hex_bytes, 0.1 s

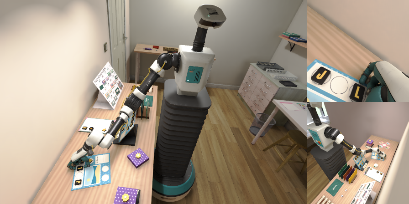R -353 888 511, 6 97 -25, -97 0 -23, 24, tips 16 20 106, 17 73 108, 6 45 63, -10 43 56, -22 42 51. Base. Camera 888, 5 59 81, 100 -9 0

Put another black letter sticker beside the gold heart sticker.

8027877F186C800800BEB8008008008008008008007F681F8027F081A7FB7F380E800800800
